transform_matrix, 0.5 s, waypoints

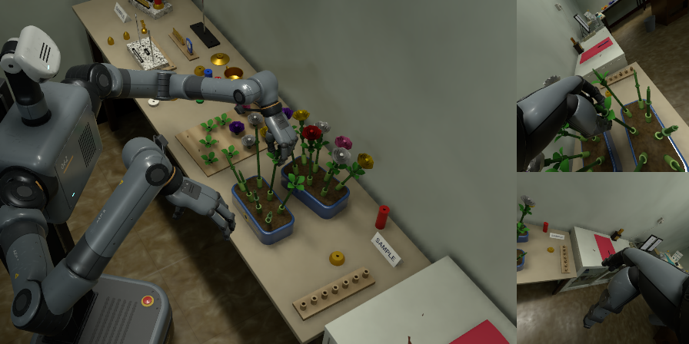R 500 -176 1260, 0 0 -100, 100 0 0, 96, tips 17 -13 122, 29 106 123, 6 107 125, -18 107 121. L 598 261 1007, -3 -11 -99, -79 61 -5, 8, tips 17 -29 122, 25 -62 124, 6 -45 63, -13 -42 57. Base. Camera 758 -931 2333, -12 64 -76, 98 19 1
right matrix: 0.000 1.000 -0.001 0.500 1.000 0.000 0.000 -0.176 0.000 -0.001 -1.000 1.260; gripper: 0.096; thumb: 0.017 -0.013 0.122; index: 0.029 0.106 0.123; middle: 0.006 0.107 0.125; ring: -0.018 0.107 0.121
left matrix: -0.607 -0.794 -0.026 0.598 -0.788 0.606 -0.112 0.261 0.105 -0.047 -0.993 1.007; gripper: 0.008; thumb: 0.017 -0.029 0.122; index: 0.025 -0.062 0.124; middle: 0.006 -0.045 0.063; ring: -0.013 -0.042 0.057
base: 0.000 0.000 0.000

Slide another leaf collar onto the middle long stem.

right matrix: 0.000 1.000 -0.001 0.500 1.000 0.000 0.001 -0.176 0.001 -0.001 -1.000 1.260
left matrix: -0.607 -0.794 -0.027 0.598 -0.788 0.606 -0.112 0.261 0.105 -0.046 -0.993 1.007; gripper: 0.014; thumb: 0.017 -0.025 0.122; index: 0.025 -0.066 0.124; ring: -0.013 -0.041 0.057
